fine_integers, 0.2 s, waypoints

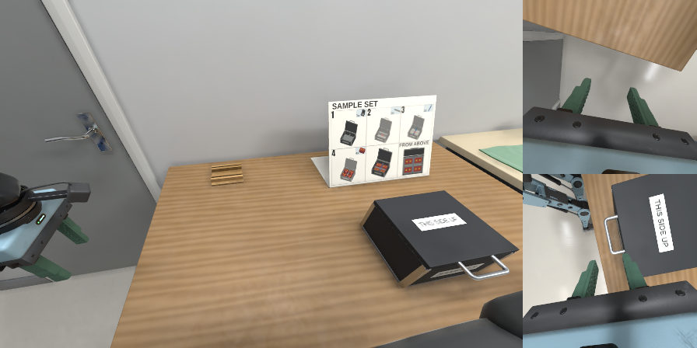R 245 -535 197, 2 42 -91, 100 -3 1, 40. L 420 304 149, 1 -1 -100, -100 -5 -1, 60. Base. Head -11 41. Camera 191 -16 492, 74 -14 -65, -19 -98 0
24464,-53462,19716,-20095,-19580,-4574,4034,41963,30365,14912,22728,-21688,128,6023,0,0,0,-1912,7138

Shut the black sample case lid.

24399,-55855,22005,-20092,-19584,-4561,7317,41921,30368,14732,22711,-21676,80,6023,4,13,0,-1892,7154
